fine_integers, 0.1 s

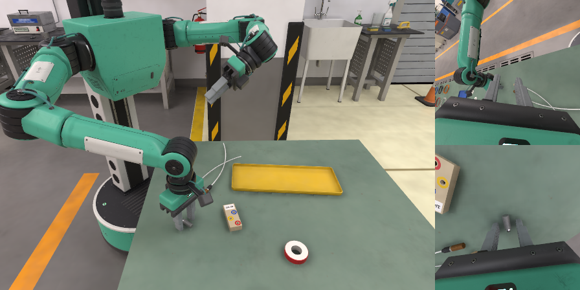R 721 -309 812, -1 -1 -100, 3 -100 0, 34. L 624 -86 1062, -28 -77 -57, -40 63 -66, 30. Camera 1102 -624 1366, -54 64 -55, 77 64 -1
72059,-30891,81236,31360,498,-225,3352,62412,-8637,106153,3494,-24248,11290,2962

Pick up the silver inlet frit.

72079,-30860,81204,31316,501,-173,1016,62421,-8644,106149,3495,-24248,11290,2962
